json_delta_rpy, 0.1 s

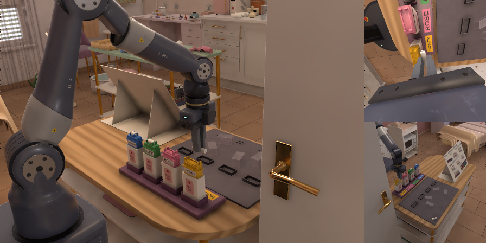R 464 -138 185, 0 0 -100, 100 6 0, 12. Base. Camera -258 -742 647, 68 63 -38, 66 -75 -5

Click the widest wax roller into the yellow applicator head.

{"arm": {"position": {"x": -8.9, "y": 0.3, "z": -0.8}, "rotation": {"roll": 0.3, "pitch": -0.1, "yaw": -2.4}, "grip": 0.00}}
